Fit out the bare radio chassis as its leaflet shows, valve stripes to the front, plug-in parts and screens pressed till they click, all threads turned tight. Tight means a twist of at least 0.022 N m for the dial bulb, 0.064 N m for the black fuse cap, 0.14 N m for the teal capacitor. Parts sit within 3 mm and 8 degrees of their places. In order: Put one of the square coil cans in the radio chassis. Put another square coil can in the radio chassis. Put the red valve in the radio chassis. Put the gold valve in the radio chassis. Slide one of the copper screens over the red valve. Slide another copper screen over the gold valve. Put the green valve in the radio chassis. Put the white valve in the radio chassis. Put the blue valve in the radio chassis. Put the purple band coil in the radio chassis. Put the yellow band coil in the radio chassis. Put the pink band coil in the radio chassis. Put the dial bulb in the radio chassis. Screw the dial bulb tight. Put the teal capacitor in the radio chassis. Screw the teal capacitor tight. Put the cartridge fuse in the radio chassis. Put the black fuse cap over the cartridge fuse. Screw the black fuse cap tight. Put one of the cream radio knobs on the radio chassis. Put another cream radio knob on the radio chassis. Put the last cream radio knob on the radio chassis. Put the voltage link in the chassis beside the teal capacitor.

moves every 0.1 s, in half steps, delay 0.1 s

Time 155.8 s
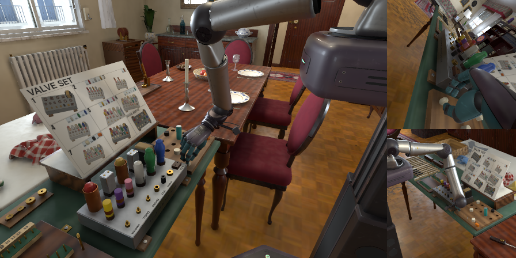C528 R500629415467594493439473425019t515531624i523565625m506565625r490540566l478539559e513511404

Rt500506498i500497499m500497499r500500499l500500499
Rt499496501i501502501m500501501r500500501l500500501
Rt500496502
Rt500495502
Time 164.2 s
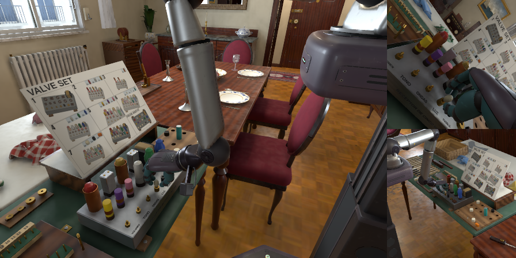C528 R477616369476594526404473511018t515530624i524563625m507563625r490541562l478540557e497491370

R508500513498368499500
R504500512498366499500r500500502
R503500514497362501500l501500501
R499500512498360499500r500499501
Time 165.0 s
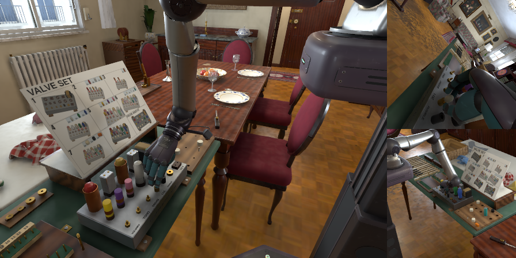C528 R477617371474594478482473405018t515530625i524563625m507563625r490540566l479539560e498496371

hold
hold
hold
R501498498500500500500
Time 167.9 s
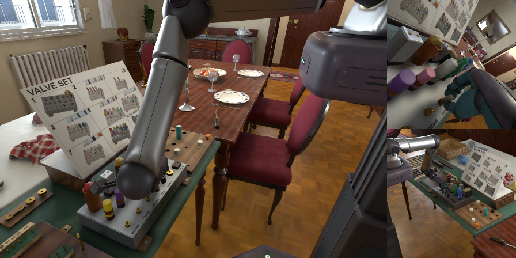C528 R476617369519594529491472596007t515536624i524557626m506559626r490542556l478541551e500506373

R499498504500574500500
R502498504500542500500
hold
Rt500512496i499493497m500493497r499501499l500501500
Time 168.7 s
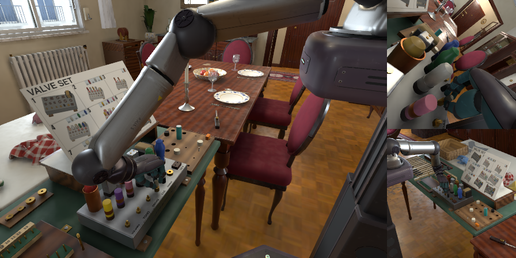C528 R475617369531594515540473587007t515536625i524557625m506558626r489543556l478542551e502514373

R507498497500452500500t500499500i500501500m500501500
R511498495500416500500t500497500i500503500m500503500
R512498493500388500500t500495500i500505500m500505500e485442504
R513498495500368500500
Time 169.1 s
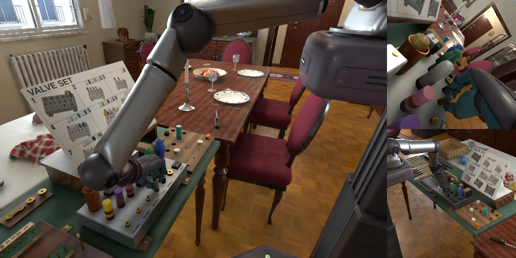C528 R475617369528594519527473593010t516535625i524559626m506560626r489543556l478542551e501510373

R515498496500362500500i500502500r500500501
R516500498500360500500m500500499r500499502l501498503
R517500500500360500500r501498506l501497505
R516500501500360500500t499500500r500499504l500499503e492452490
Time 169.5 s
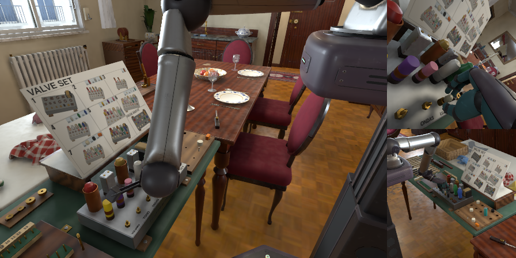C528 R476617369504594534450472582018t516530625i524563626m506564626r490543557l478541552e498499372

R515498506500360500500r500497504l500500502e496462502
R514498507498362499500r500498504l500500502e499472509
R512498511498364499500
R512500511498366499500
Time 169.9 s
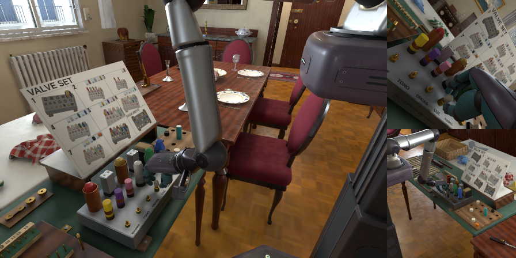C528 R477617369479594528406472521018t515530625i524563626m506564625r490539563l478540556e497492371

R508500513497366501500r500501501l501500502
R505500513497364501500r500501501
R503500514498362499500r500501501e501518498
R498498513498360499500l500500501e500530486
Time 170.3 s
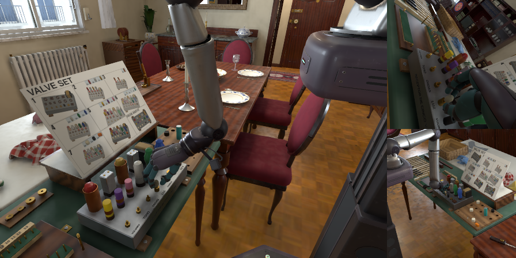C528 R477617370466594505418473450018t515530625i524563626m506564625r490540565l479540558e498491374

R495498511498362499500l500499501e501544474
R494498508498380499500
R495498504499406497500
R496498502499442497500
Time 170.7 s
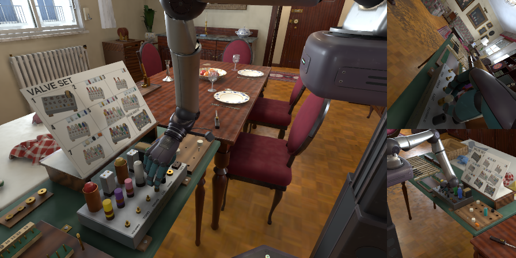C528 R477617371472594480475473407018t515530625i524563626m506564625r490540566l479539559e498496371

hold
R500498500500490500500
hold
hold
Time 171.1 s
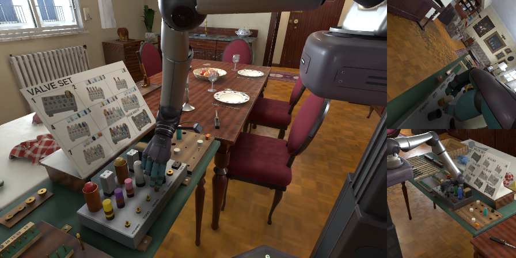C528 R477617371479594474499473404018t515530625i524563626m506564625r490540566l479539560e498500369

R502498501499500502500
hold
Rt500506500i500494500m500495500
R503498499500502500500
R503498499500504500500t500506500i499493500m500495500
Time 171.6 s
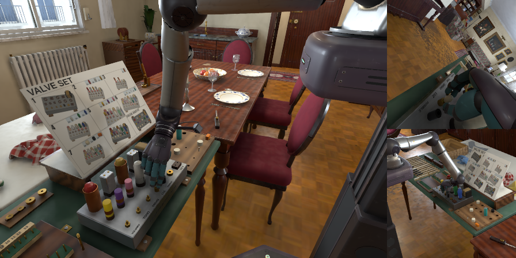C528 R476617371479594474500473404016t515532625i524562626m506563625r490540566l479539560e498500369

R503498499500506500500t500501500i499493500m500500499
R503500499500518500500t501504498i499497499m500498499
R506500499500536500500t501511497i499496498m500496499r500500499l500501499
R508500498499566502500t502514496i499496497m499494498r500500497l501500497
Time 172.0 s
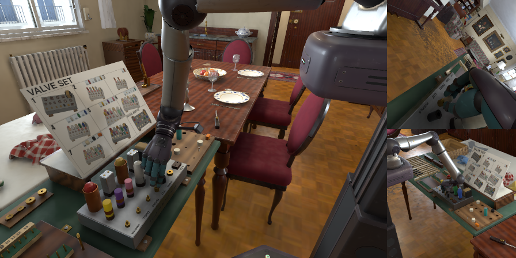C528 R477617371478594474496473404010t514534625i524556627m507560625r490540566l479539560e498499369

R509500497499598502500i499495498l501501497
R509500494499622502500t501512496i499494498r500500497e500456529
R508500491500634500500t501513496i499493498m500494498r500500497l501500498e500462524
R507498490500636500500t501512497l500500498e501480513
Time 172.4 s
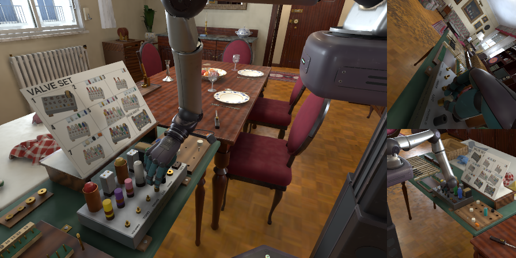C528 R477617370468594487453472416007t515536625i524557626m506559625r490540563l479540556e498493373

R504500491501634498500t501513496r500500497l500500498e500492500
R504500491501634498500t502515495m500493497l500500498
R501500491501632498500t502516494i498493497r500501497l500501498
R498500492500634500500l500501498
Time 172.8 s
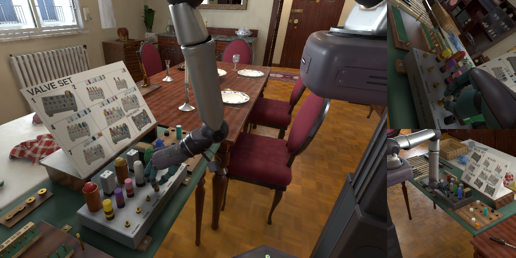C528 R477617370468594513408472473007t515536625i525556626m506559626r490540559l479540554e498490374

R497500493502636501500l500501498
R494498494503638499500r499501499e502532494
R496498495501640498500e505542503
R494498498501640498500
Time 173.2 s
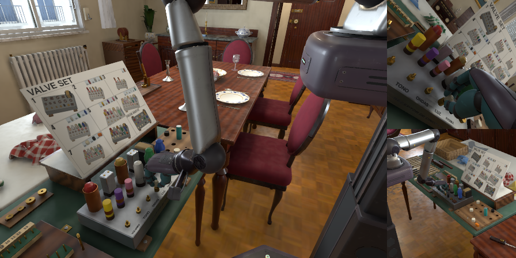C528 R477617369486594531415472544006t515536624i525556625m506560626r490541557l478541551e498494372

R494498501500640500500t501514495r500501499l500501499
R493498503500640500500
R494498506498640499500
R496498507498628499500
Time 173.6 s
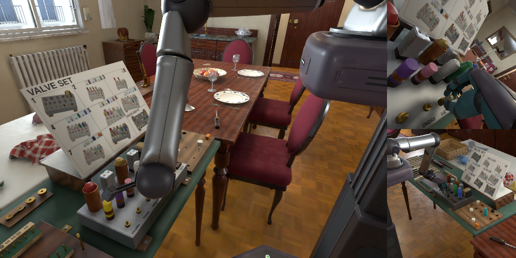C528 R476617369512594532472472592006t515536624i525556625m506560626r490542556l478542551e499503373

R497498508498606499500
R499498504498574499500
R502498504500542500500
hold
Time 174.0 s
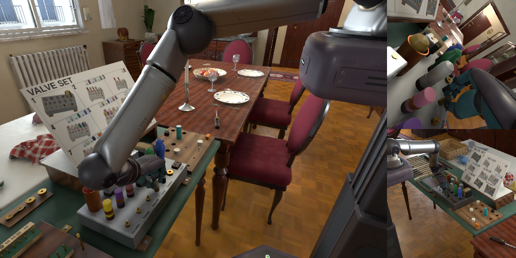C528 R475617369529594517533473590007t515536624i525556625m506560626r490542556l478542550e502513373

hold
hold
hold
R506498499500476500500t501507498i499496499m500496498
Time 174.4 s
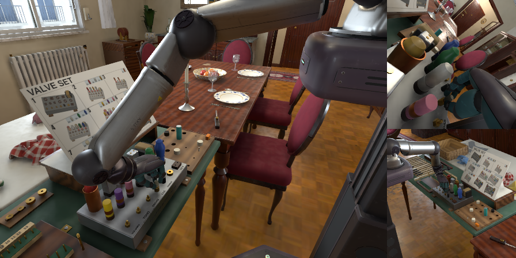C528 R475617369530594515541473587007t515536624i525556625m506559626r490542556l478542550e502514373

R507498497500450500500t500499500i500499500m500499500
R511498495500414500500t500498500i500502500m500502500
R512498493500386500500t499496500i500504500m500505500e485442504
R514500493500368500500t499495500i500507500m500506500r500499502l500499501
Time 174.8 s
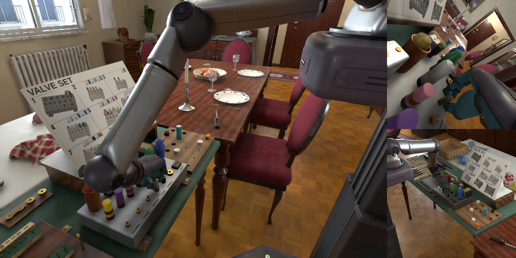C528 R476617369525594523514473595011t515534625i525558626m506561626r490542556l478542550e501511373

R515500496500360500500i499506499m500503500r500497503l501498505
R516500498500358500500t500499500i499503500m500499500r500499506l500499504
R517498500500358500500i499500500r500499504l501499505
R518498502500358500500r500500503l501499504e492450490
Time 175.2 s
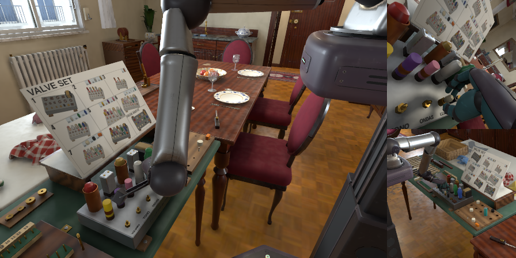C528 R476617369501594535442472577019t515530625i524564626m506564626r490540561l478540555e499500373

R517498504500360500500r500500502e495460497
R517500507499362497500r500500502l500500502e499472509
R514500507499364497500r500500502l500500502
R513500509498366499500r500500502
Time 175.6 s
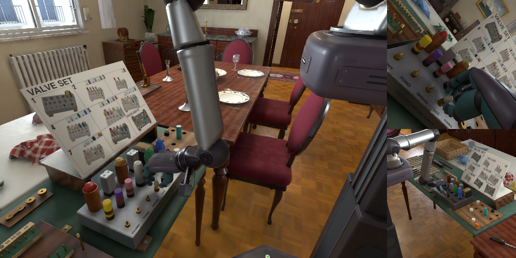C528 R476617369476594526405472513018t515530625i524563626m506563626r490540564l479539558e498492371

R511500512498366499500r500500502
R508498513498364499500
R505498513498360499500e501516496
R503498514498358499500
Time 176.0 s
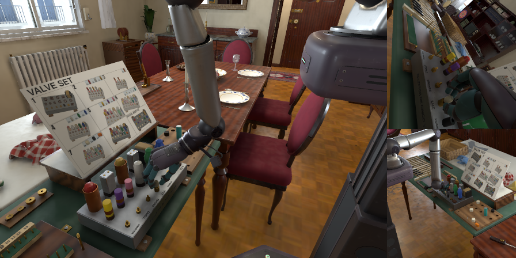C528 R477617370465594502422472443018t515530625i524563626m506563626r490540566l479539560e498491374

R501500513499362497500
R500500510501380498500
R498498506501406498500
R499498504499440497500
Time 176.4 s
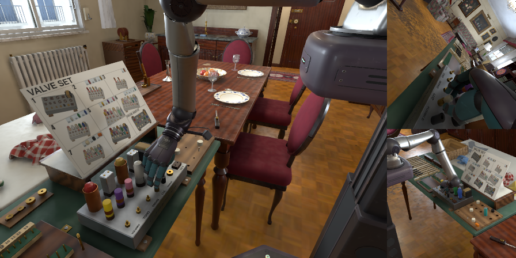C528 R477617371473594479481473406018t515530625i524563626m506563626r490540566l479539560e498496371

hold
hold
hold
hold
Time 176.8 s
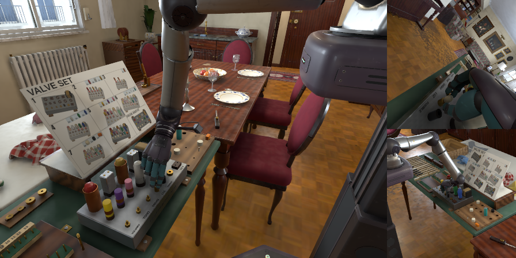C528 R476617371479594474499473404018t515530625i524563626m506563626r490540566l479539560e498500370

hold
hold
R501500498
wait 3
R502498501
hold
hold
Rt500506500i500495500m500494500
R502498501502502501500
